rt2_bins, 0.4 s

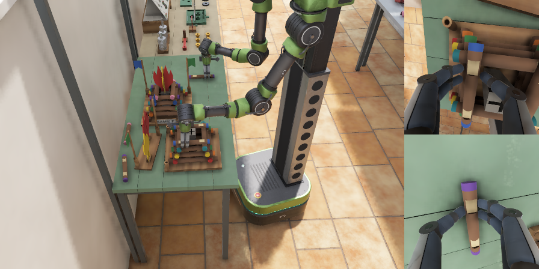R 294 -489 839, 6 19 -98, 27 94 19, 18, tips 0 -18 144, 12 17 146, -12 17 146. L 606 158 946, 11 8 -99, -23 -97 -11, 29, tips 0 24 146, 12 -23 147, -12 -23 147. Base. Camera 822 1360 2203, -18 -69 -71, -96 28 -4

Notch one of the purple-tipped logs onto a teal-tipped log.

0 128 128 128 128 128 128 248 128 128 128 128 128 128 128 128 128 130 132 158 126 130 135 194 128 128 128 128 128 128 128 128 128 128 128 128
